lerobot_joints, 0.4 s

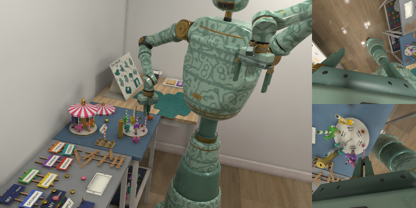R joints 14 67 -69 123 58 -76 10, 199 -304 145, 0 1 -100, -96 28 0, 7. L joints 5 140 2 123 161 -83 47, 300 350 593, 0 0 -100, 0 -100 0, 110. Torso joints 556. Base. Camera 1250 880 948, -62 -66 -42, -76 65 11
{"right_j1.pos": 14.3, "right_j2.pos": 67.3, "right_j3.pos": -69.0, "right_j4.pos": 122.9, "right_j5.pos": 58.3, "right_j6.pos": -75.8, "right_j7.pos": 10.3, "right_grip.pos": 7, "left_j1.pos": 5.2, "left_j2.pos": 139.8, "left_j3.pos": 1.7, "left_j4.pos": 123.3, "left_j5.pos": 161.0, "left_j6.pos": -83.3, "left_j7.pos": 47.4, "left_grip.pos": 100, "t1.pos": 556.0, "forward.pos": 0.0, "left.pos": 0.0, "turn_left.pos": 0.0}

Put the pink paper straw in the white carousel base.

{"right_j1.pos": 13.2, "right_j2.pos": 68.5, "right_j3.pos": -69.2, "right_j4.pos": 121.1, "right_j5.pos": 56.9, "right_j6.pos": -72.1, "right_j7.pos": 8.0, "right_grip.pos": 7, "left_j1.pos": 5.2, "left_j2.pos": 139.8, "left_j3.pos": 1.7, "left_j4.pos": 123.2, "left_j5.pos": 161.0, "left_j6.pos": -83.3, "left_j7.pos": 47.4, "left_grip.pos": 100, "t1.pos": 555.9, "forward.pos": 0.1, "left.pos": 0.1, "turn_left.pos": 0.0}
